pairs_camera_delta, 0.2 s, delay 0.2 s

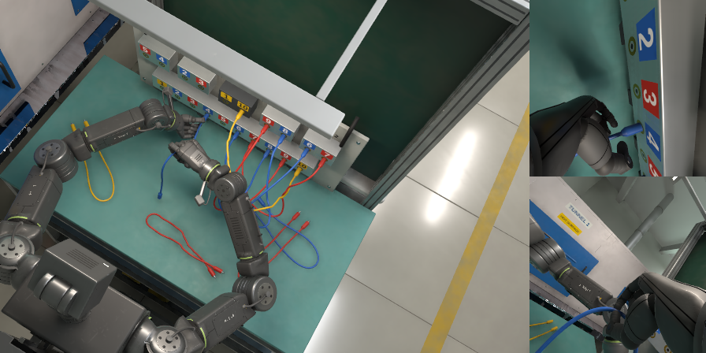R -253 -69 1542, -66 -20 72, -41 -72 -57, 0, tips 15 30 90, 16 44 92, 5 38 53, -8 36 47, -18 35 43. L -190 -165 1752, 93 2 37, 36 -21 -91, 14, tips 14 -21 91, 14 -58 91, 5 -36 62, -8 -34 57, -18 -32 50. Base. Camera 1710, 13 -37 -92

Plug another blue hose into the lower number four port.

R: position x=-3 y=+4 z=-5 grip=+1 thumb thumb_x=+1 thumb_y=+7 thumb_z=-4 index index_x=+2 index_y=-8 index_z=-5 ring ring_x=+0 ring_y=-1 ring_z=+0 little little_x=+0 little_y=+0 little_z=+0 | L: position x=-58 y=+26 z=-25 grip=+1 thumb thumb_x=+0 thumb_y=+1 thumb_z=+0 index index_x=+0 index_y=+0 index_z=+0 middle middle_x=+0 middle_y=+0 middle_z=+0 ring ring_x=+0 ring_y=+0 ring_z=+0 little little_x=+0 little_y=+0 little_z=+0 | base forward=+0 left=+0 turn_left=+0.0
